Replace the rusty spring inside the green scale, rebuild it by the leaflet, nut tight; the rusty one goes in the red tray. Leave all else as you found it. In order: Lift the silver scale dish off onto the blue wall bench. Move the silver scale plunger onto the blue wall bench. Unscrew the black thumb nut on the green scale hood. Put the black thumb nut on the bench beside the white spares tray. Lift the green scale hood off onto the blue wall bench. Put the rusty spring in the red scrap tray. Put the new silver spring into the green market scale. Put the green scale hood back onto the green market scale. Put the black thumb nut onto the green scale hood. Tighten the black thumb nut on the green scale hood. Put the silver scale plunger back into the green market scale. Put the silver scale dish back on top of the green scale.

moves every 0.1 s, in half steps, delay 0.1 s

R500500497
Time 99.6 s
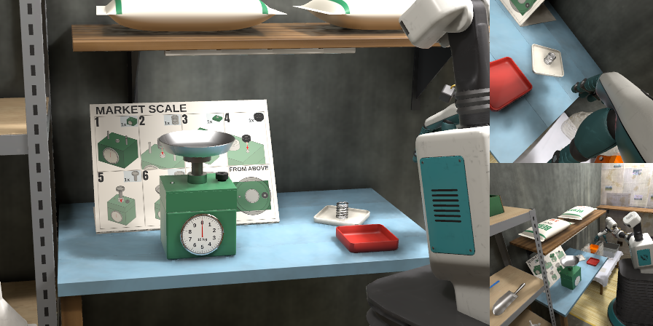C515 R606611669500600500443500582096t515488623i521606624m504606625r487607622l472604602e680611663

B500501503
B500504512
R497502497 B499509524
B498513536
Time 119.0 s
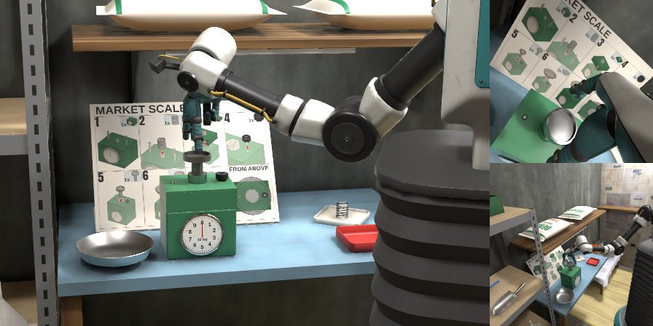C515 R479596656499600500478500598095t515491624i523601626m506602625r490540566l479539560e554577598

R505502503
hold
Rt500503500i500500499m500496500
R503516503t500513500i500491499m500488500
R501532502t500513500i500492499m500487500
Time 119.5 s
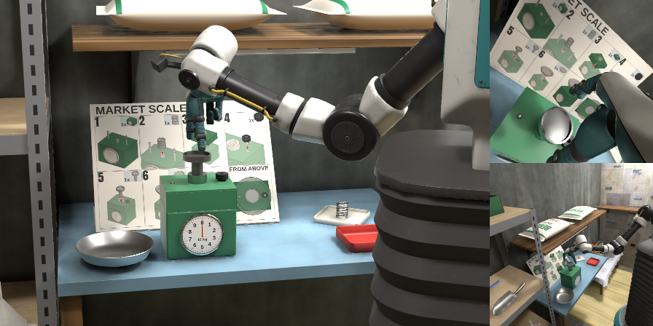C515 R479596656499600500478500598091t515493624i523599626m506600625r490540566l479539560e554577598

R501540502t500512500i500494499m500488500
R501536502t500512500i500491499m500488500
R504526502t500513500i500488500m500488500
R504514502t500505500i500489500m500494500
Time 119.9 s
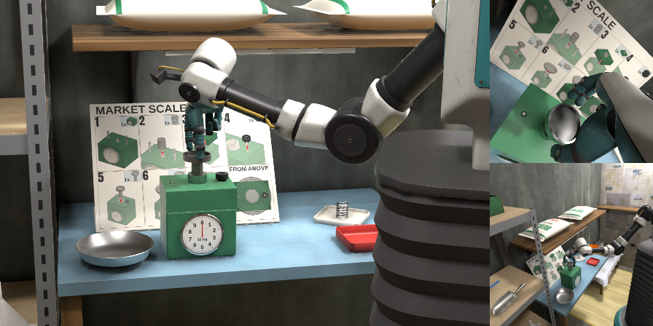C515 R478604656500600500478500598060t515510624i523587625m506583625r490540566l479539560e555579597

Rt500498500m500500501
Ri500495500m500501500
R504504502t500506500i500498500m500497500l500500499
Rt500516498i500494499m500492498r500500498l500500497
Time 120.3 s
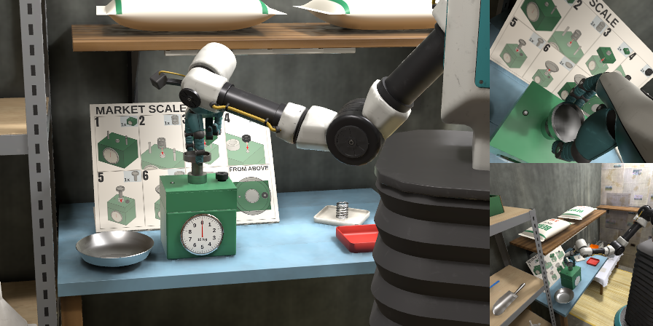C515 R478604656499600500479500598055t515510625i523579626m506581626r490540566l479539560e555579597

Rt501525496i499490498m500488497r500500497l501500497
Ri499489498r500500497
R503500503t501524496i499487498m499487497r500500497l501501498
R503484503r500500497l500500498
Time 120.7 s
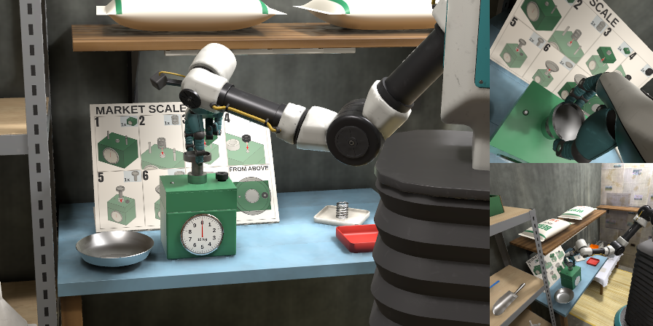C515 R478605656499600500479500598051t515514624i524579625m506580625r490540563l479539557e555579597

R504464502l500500498
R504448502t502524496r500500497l500500498
R507446502
R527454498500496500500r500501497l500501498
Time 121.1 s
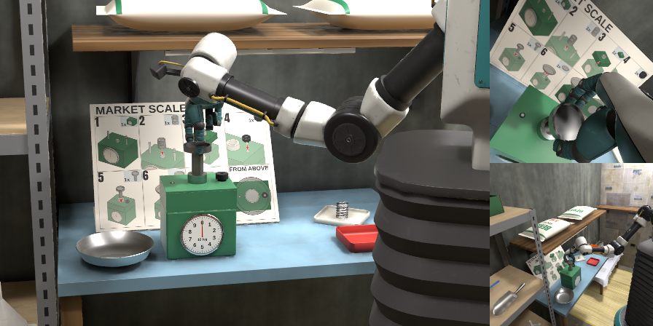C515 R479596656499600500479500598051t515513624i524578625m506579625r490540560l479540554e553577599

R553468494499490498500
R582484497499482498500
R602494504500476500500r499501499l500501498
R604518518500472500500
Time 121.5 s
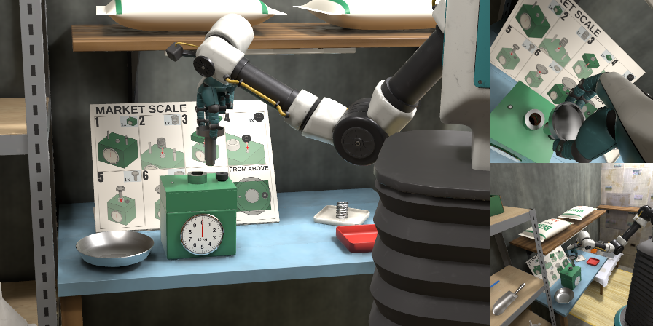C515 R490590655500600500469500595050t515513624i524578625m506579625r490541557l479541552e568582605

R591544537500472500500
R566570554499472498500r500502499
R541584560497474500500
R523594560498474501500
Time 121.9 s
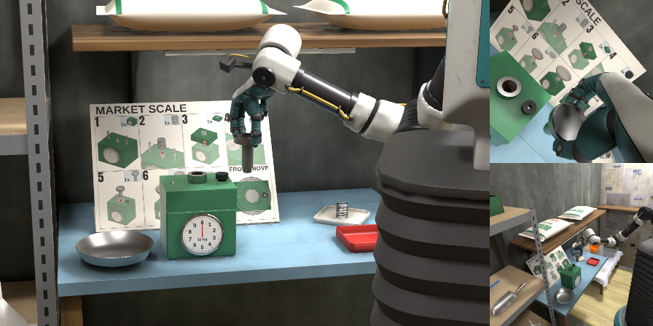C515 R506600662500600500451500587050t515513624i524578625m506579625r490542556l478541551e594581619

R512598556500474503500
R502604548501468502500
R496608538500462500500
R490600522500464500500
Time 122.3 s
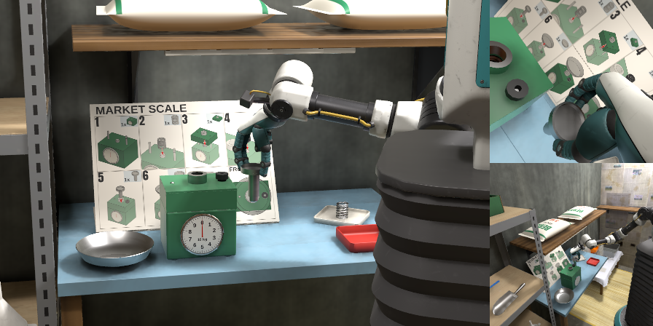C515 R508621673500600500433501575050t515513624i524578625m506579625r490543556l478541551e597580620

R489588509501470502500
R493566501501480502500
R497540500
R500520500
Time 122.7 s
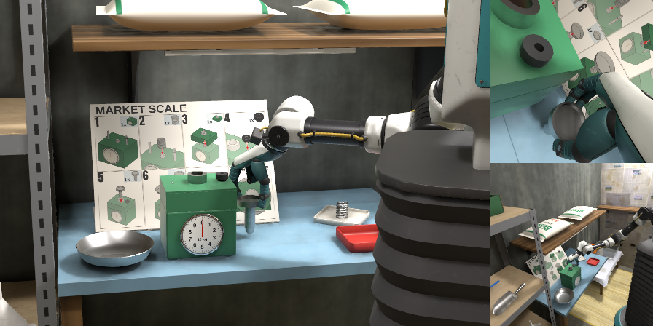C515 R506636675501600500421501561050t515513624i524578625m506579625r490543556l478541551e593582617

hold
R504506502
hold
Rt501521497i499490499m501490498
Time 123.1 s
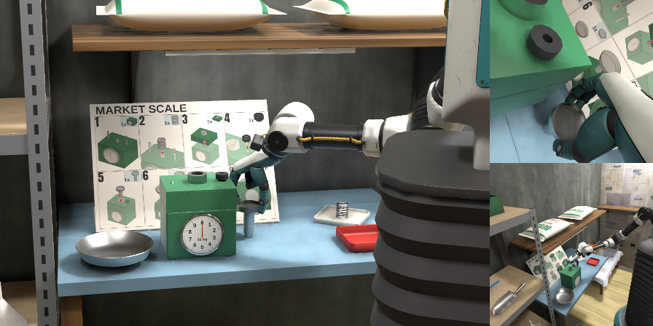C515 R505637675500600500421500561052t515512624i524579625m506579625r490543556l478541551e593582617

Rt501509499i499496499m500496499
Rt500499500i500501500m500501500
R501504502t500497500i500503500m499503500
Rt500496500i500505500m500505500
Rt500491500i500510500m500510500r500498503l500499503
R504500502t500493500i500508500m500508500r500497504
R504486502t500496500r500498506l501498506
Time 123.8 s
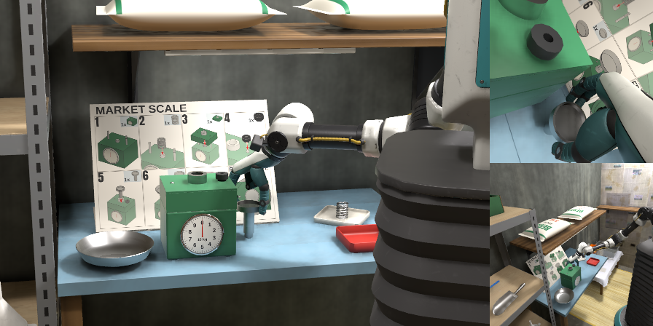C515 R505638675500600500421500561066t515506625i524587625m506587625r490542558l478541552e592582617

R504470502m500501500l501499503
R503462503498510501500t500501500m501500500
R503466503498524501500r500500502l500500502
R498458501500542500500r500500502
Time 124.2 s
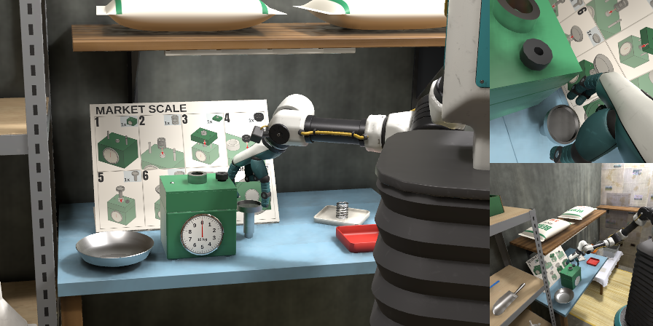C515 R505631675500600500424500565071t515504624i524589625m506590625r490540562l479539556e594581618

R493444498500558500500r500500502
R489424494500568500500r500500502l500500502
R485412492500570500500r500500502
R480412486500572500500
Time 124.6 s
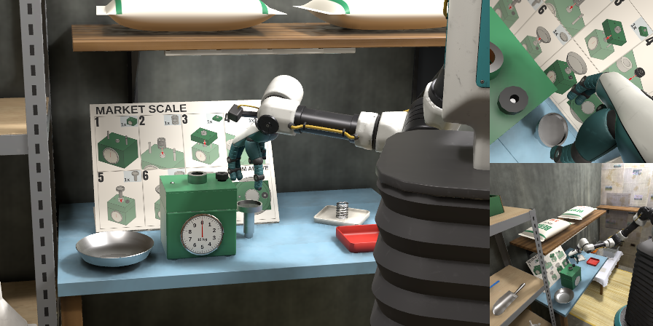C515 R504618674499600500457500590070t515504624i524589625m507590625r490540565l478539559e585582615

R477426477499570498500
R472448468499572498500
R471472461500572497500
R469494455500570497500
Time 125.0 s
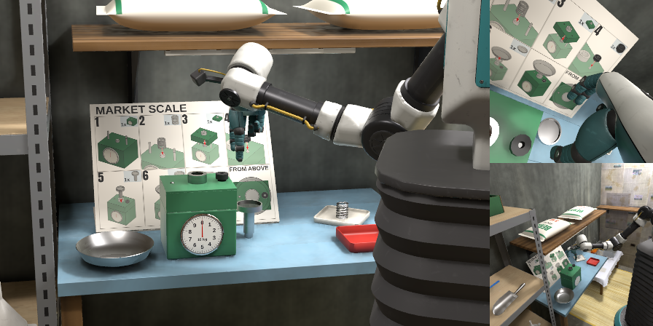C515 R497604668499600500514500599070t515504624i524589625m507590625r490540566l478539559e564580606

R469508453500566500500
R476518460500552500500
R483522472500538500500
R494518487499522498500
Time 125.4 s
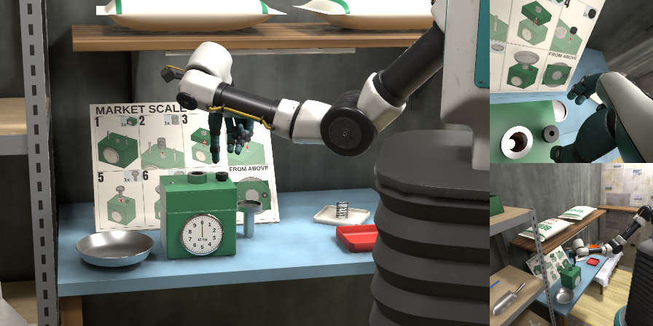C515 R492606660499600500548500588070t515504624i524589625m507590625r490540566l478539559e550574599

hold
hold
R504520499t500503500i500495500m500496500
R504536499t500512500i500487500m500488500
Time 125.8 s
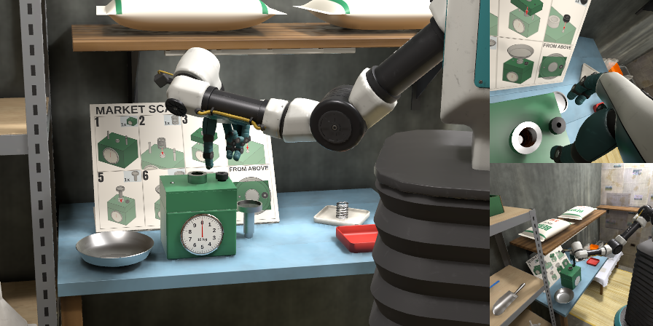C515 R491607659500600500554500584070t515504624i524589625m507590625r490540566l478539559e548573598

R503542497i500487500m500488500
R501532502t500511500i500488500m500488500
R503522500t500510500i500488500m500488500
R504510502t500509500i500489500m500488500
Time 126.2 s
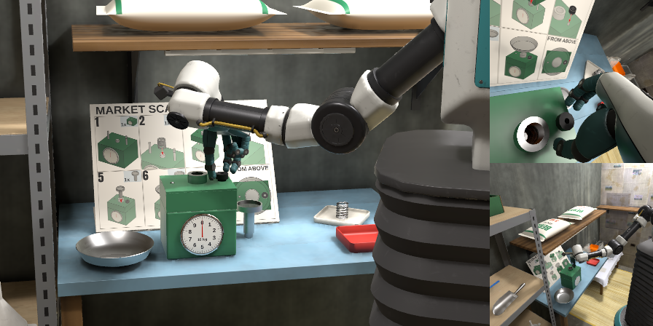C515 R491614659500600500553500585043t515517625i524574625m507575625r490540566l478539559e549574597

R504504502t500510500i500489500m500488500
Rt500511500i500496500m500495500
Rt500510500i500498500m499500500
Rt500504498i499498499m499497498r500500499
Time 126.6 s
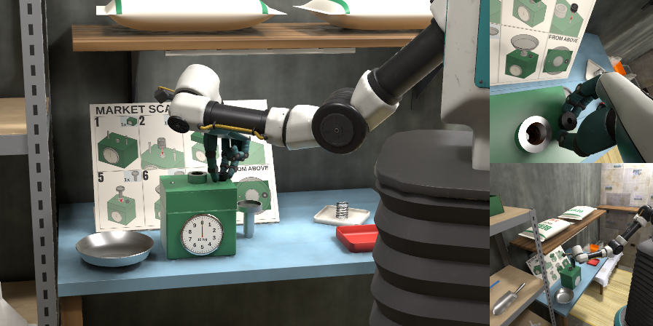C515 R491615659500600500553500585022t515528625i524564625m507565626r490540566l478539559e549574597

Rt501512495i499492497m499491496r500500497l501500498
Rt501513495i499491497m500490496
R504502502500496500500t502516495i499490497m500490496r500500497l501501497
R504500499500476500500t502519494i498490497m500490496r500500497
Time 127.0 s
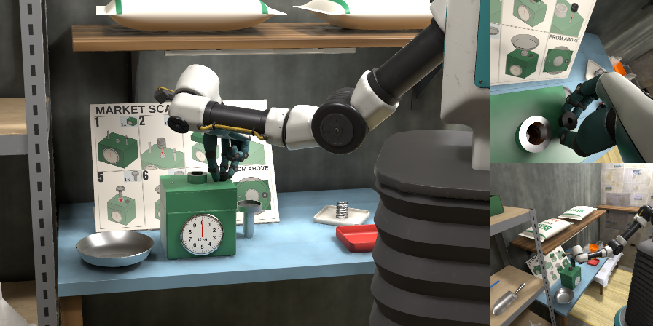C515 R491615659500600500553500585019t515529624i524563625m506564625r490540563l479539558e549574597

R503502500500452500500t502520493m500490496l501500498
R504502502498422501500t501521493i498487497m500488496r500500497l500500498
R504502502498398501500i498487496l500500498
R504502502500388503500r500501497l500500498
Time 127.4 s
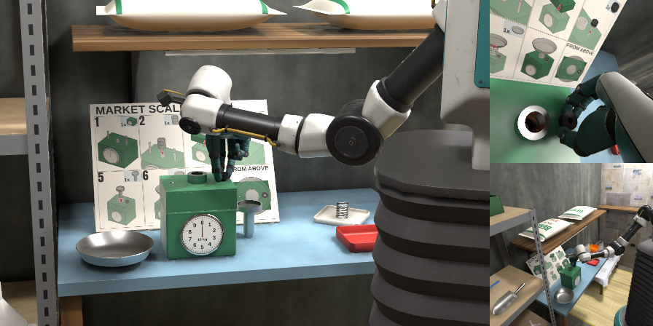C515 R491615659500600499513501599018t516530624i524563625m506563625r490540560l479540555e562583598

R504502502501386502500t501525491i498486495m499486494r500501497l500501498
R504502502500386500500t502528488i497485494m499485493l500501498
R504502502498384501500t502531487i497483494m499484493r500501498l500501498
R505502503498388501500
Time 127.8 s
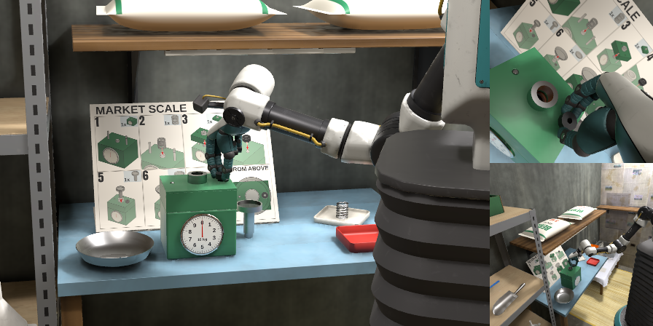C515 R491615658501600500428500570018t516530624i523562625m506563625r490541557l478541552e581585609

R505502503498394501500r499501499l500501499
R504502505498428501500i497483493r499501499
R504502505498468501500
hold
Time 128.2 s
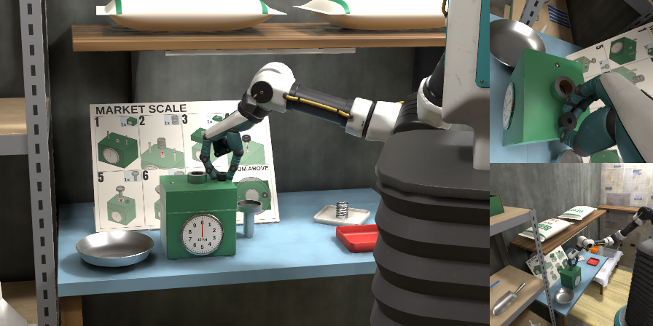C515 R491615658500600501403500525017t516529624i524562625m505562625r490542556l478542551e588579619

hold
Rt501526490i498486495m500488495r500501500
Rt500522492i498489496m501490496
Rt500514496i499493498m500494498
R504502505500504500500t500502500i500499500m500499500r500499500
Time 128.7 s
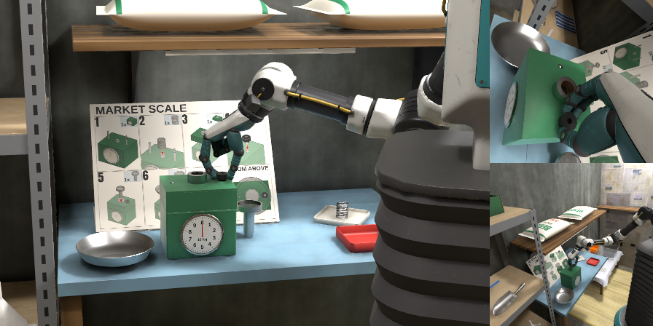C515 R491615658500600500403500524018t516529624i523562625m506562625r490543556l478542551e588579619

R504502502500508500500t500499500i500501500m499501500
R504504502500518500500t500497500i500503500m500503500
R504504502499538498500t500494499i499507499m500507499r500500501l500499501
R504504502499572498500t500494500i500508500m500507500r500499502l500500503
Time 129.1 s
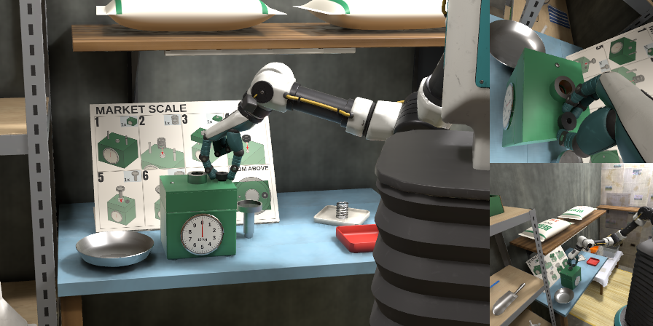C515 R491615659500600500408500538026t516525624i524566625m505566625r490542556l478542551e587581617

R503502500500600500500t500497500i500507500m501505500r500499506l500499504
R503502500501616502500i500502500r500499504l501498506
R501500502500620500500t500501500
R500502500502622499500r500499505l500500502
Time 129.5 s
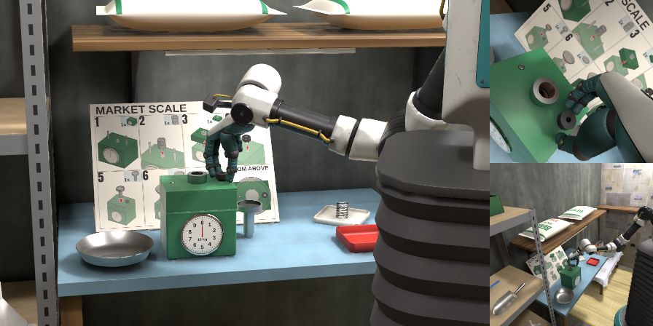C515 R492615659499600499462501592034t515522624i523571625m506571625r490541561l478540557e574586603

R502502499502622499500l500500502
R502500499502618499500r500500504
R503500500502612499500l501499502
R503500500500594497500
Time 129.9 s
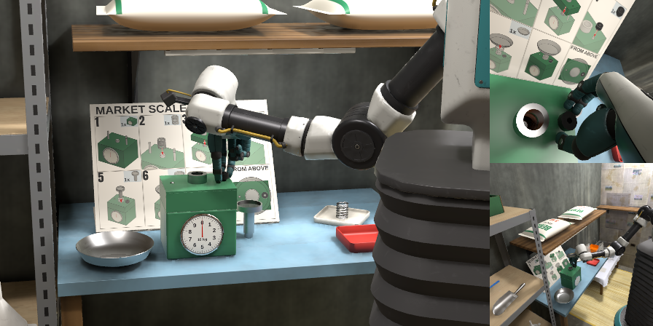C515 R491615659499600500544501590034t516522624i523571625m506571625r490540566l478540559e552577597

R504500499499576498500
R504500499500564500500
R504500499500558500500
R506500500500538500500
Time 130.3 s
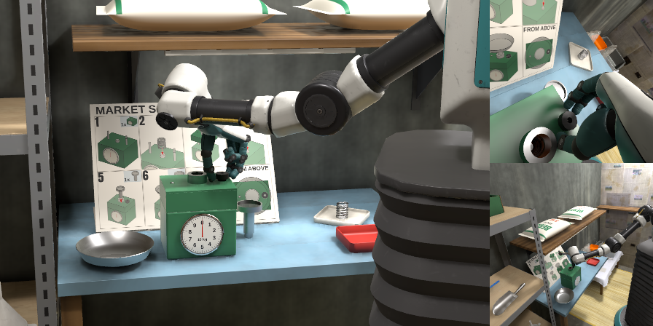C515 R491615658500600500582500558034t516522624i523571625m506571625r490540566l479539560e539562600

hold
hold
hold
hold
hold
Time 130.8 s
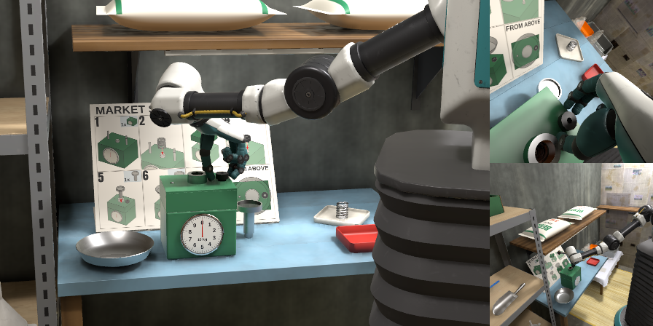C515 R491615659500600500585500552033t515523624i523571625m506571625r490540566l479539560e537560600

R506500498
hold
hold
hold
Rt500510500i500490500m500489500
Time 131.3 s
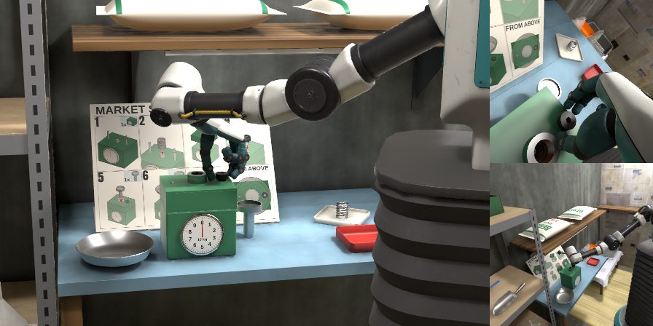C515 R491615658500600500585500552033t515523624i523571625m506571625r490540566l479539560e538560600

R504502499500498500500t500511500i500489500
Rt500508500i500492500m500496500
R504502499498496501500t500506498i500499499m500498498r500500499l500500499
R504502499498488501500t501515495i499495497m499494496r500500497l500500497
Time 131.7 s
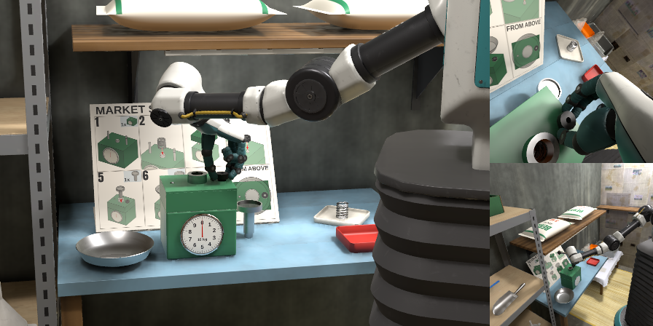C515 R491615658500600500584500554021t515529625i524565626m507565626r490540566l479539560e538561600

R506502500500474500500t502523491i498489495m499488494l501500497
R504500502500452500500i498488496m499489495r500500497
R504500502500430500500t502522492i498487496m500488495r500500497l501501498
R505500503500418500500m500489496l501500498
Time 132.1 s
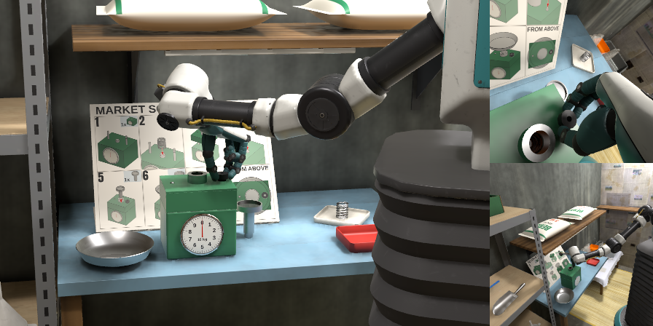C515 R491615658500600499562500578018t516531624i523565625m506564624r490540562l479539556e547572598

R505500503500404500500r500500497l500500498
R503502503500386500500t500522492r500500497l500500498
R503502503498378501500
R503500503498378501500r500501497l500501498
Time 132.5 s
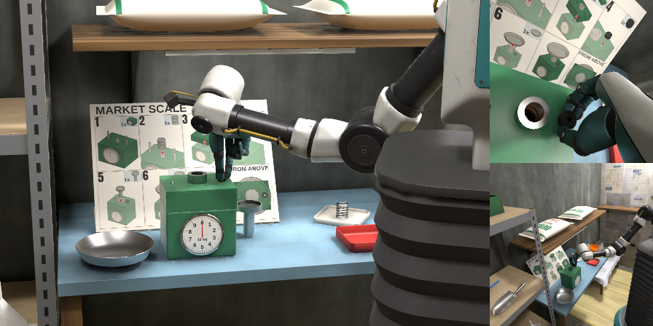C515 R492615658500600499489501599018t516531624i523565625m506563625r490540559l479540554e566585599

R503500503500382503500
R500502503500382503500
R500502503498386501500r500501499l500501499
R501500502498392501500
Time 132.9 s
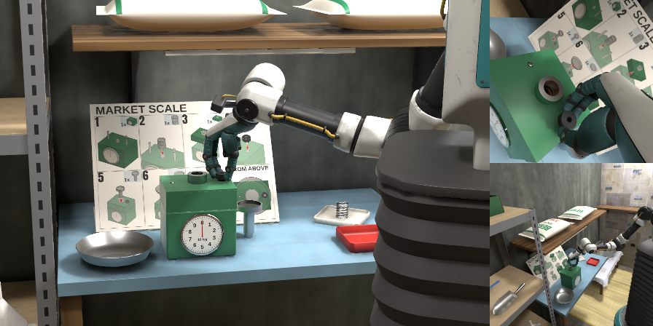C515 R492615659501600500418501558018t515530624i523564625m506563625r490541557l479541552e584584612

R501500502500420503500
R500500500500460503500i499488497r499501499l500501499
R500500500498490501500
hold
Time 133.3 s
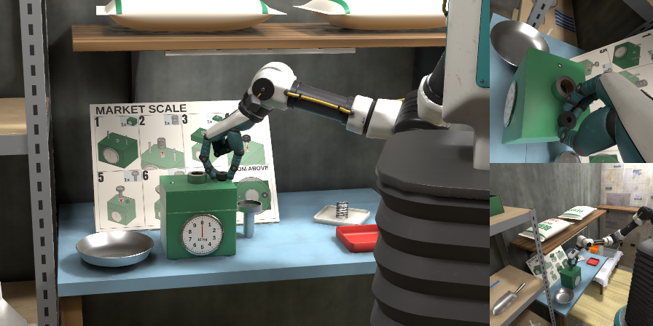C515 R491615659500600500403500524018t515530624i524564625m506563625r490542556l478542551e587579619

Ri498490497m500491496r500501500
Rt500511497i499495498m500495498
R501502502500504500500t501500500i500501500m500501500r500499500
R501502502500512500500t500498500i500503500m500502500r500499500
R503502500499522498500t500497500i500505500m500505500
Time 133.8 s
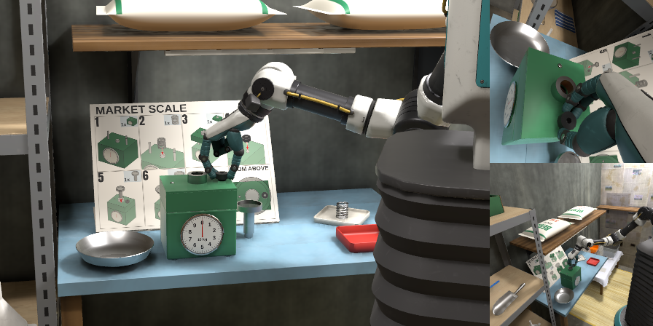C515 R491615659500600500404500527023t515527624i524565625m506564625r490542556l478542551e587580619

R504504502499550498500t500496499i500505500m500506500r500499502l500499501
R504504502499584498500t501496500i500505501r500499506l501498505
R506504500500608500500t500498500l500498503
R506502500500620500500i500501500m501501500l501498505
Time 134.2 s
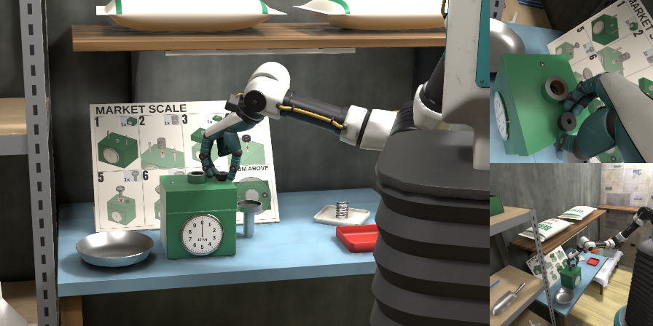C515 R491615659500600499430501571032t515523624i524571626m506569625r490541561l478540554e581585609

R504502499502626499500r500500502l500500503
R503502500502626499500r500500502l500500503
R502502499502622499500m500501500r500500502l500500502
R504500499500620497500r500500502
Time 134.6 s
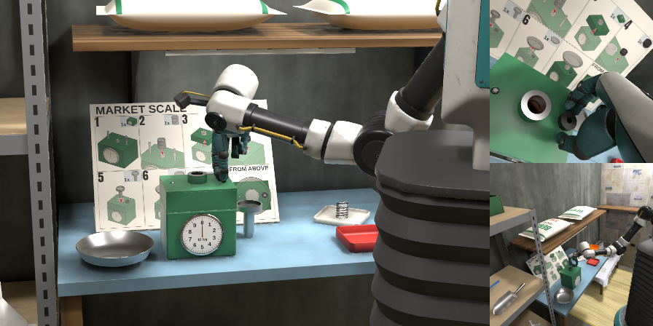C515 R491615659499600499510501599032t515523624i524570625m507570625r490541563l478540558e561582598

R504500499500610497500r500500502l501500501
R504500499503590497500r500500502l501500501
R506500498503574497500
R505500496499566498500
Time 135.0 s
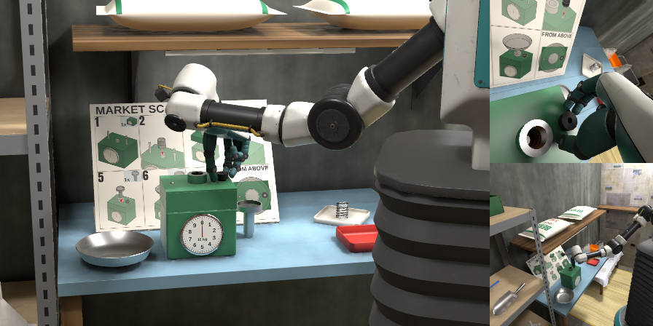C515 R491615658499600500570500571033t515523624i524570625m506571625r490541566l479539559e544569598

R504498499499554498500
R506498500500530500500
R507500499500510500500
hold
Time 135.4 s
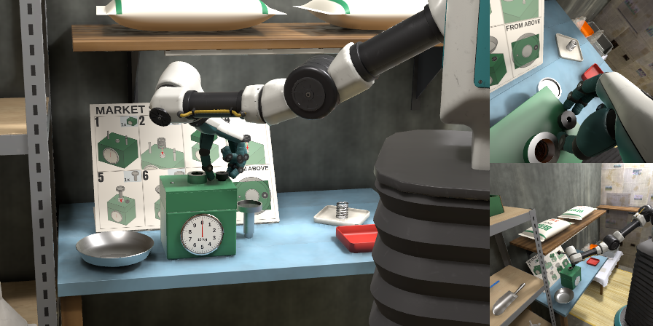C515 R491615658500600500586500552033t515523624i524570625m506571625r490541566l479539559e537560600

hold
R504502499500498500500t500509500i500491500m500491500
R503502500500496500500t500511500i500489500m500489500
Rt500502500i500499500m500499500
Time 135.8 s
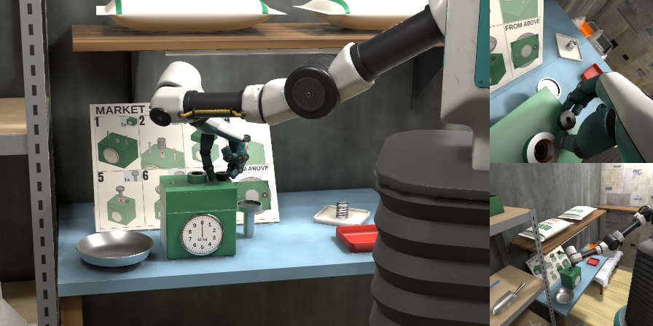C515 R491615658500600500585500553022t515529624i524565626m506565625r490541566l479539559e537560600

R506500500500496500500t501508497i499497498m500498498r500500499l500500499
R504502499500488500500t502518494i498493497m499494496r500500497l500500497
R506502500500474500500t502520493i498491497m499492496
R506500500498452501500i499489497m500491497r500500497
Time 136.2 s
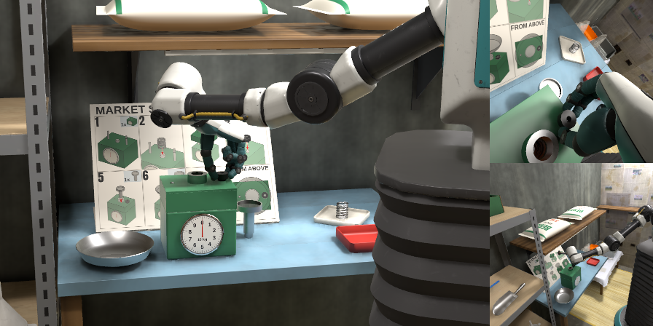C515 R491615658500600500580500561019t515531623i523566625m506564624r490540563l479539557e540564599

R507500502498432501500t501514496i499491498m500494499r500500497l501501498
R505500503500422500500l501501498
R504502505500406500500r500500497l501501498
R504502505498390501500m500495498l500500498
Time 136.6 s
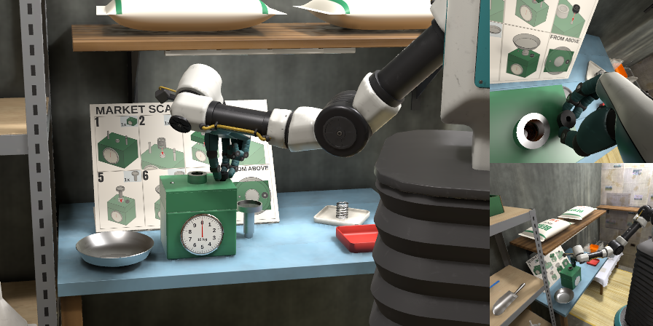C515 R491615658501600499535500594019t515530624i523565625m506564625r490540560l479540555e554579597

R505502503498380501500t502516495i499491497m500494497r500501497l500500498
R504502505500378503500l500500498
R503502503500378503500t502519494i499490497m500493497r500501498l500501498
R503502503498380501500t502523492i499488497m500492497
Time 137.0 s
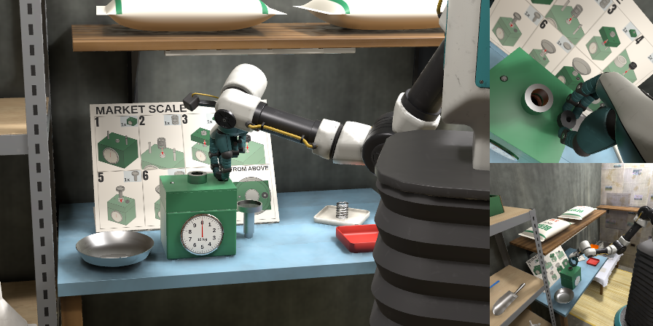C515 R492615658500600500450501587019t515530624i524565625m506563624r490541558l479541552e576586604

R503502503498386501500r499501499
R501502502498390501500t502523492i498487496m500491497
R501502502498414501500r500501499
R501502502498456501500
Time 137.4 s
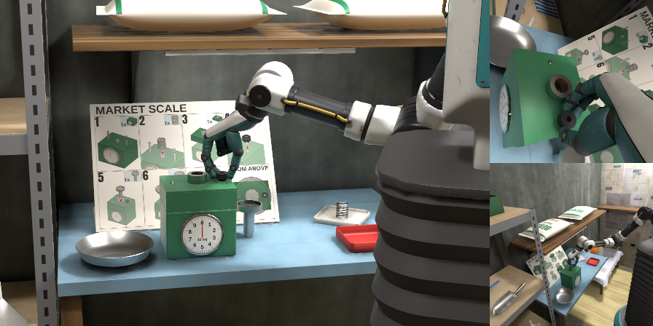C515 R492615659501600500404501530018t514531624i524565625m506563624r490542557l478541551e587580618

R501502502498488501500t503520493i498489497m500492497r500501499
Rt502516495i499491497m500495498
Rt503519494i499490497m500494498
Rt501510498i499495499m500497499
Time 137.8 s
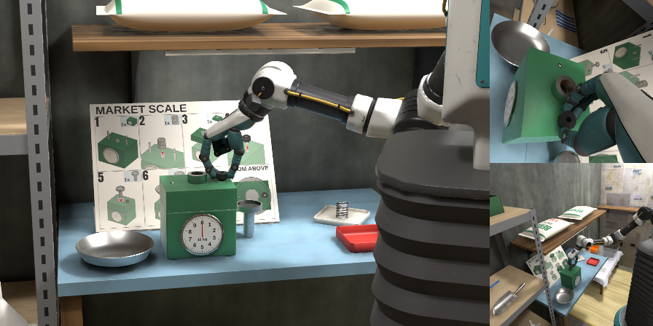C515 R492615659500600500403500524019t514530624i524564625m506563624r490543556l478541551e588579620

R503502500498504501500t500501500i499500500m500499500
R503502500500512500500t500498500i500502500m500502500
R504502502500522500500t500497500i500504500m500504500
R504504502499544498500t500496500i500505500m500505500
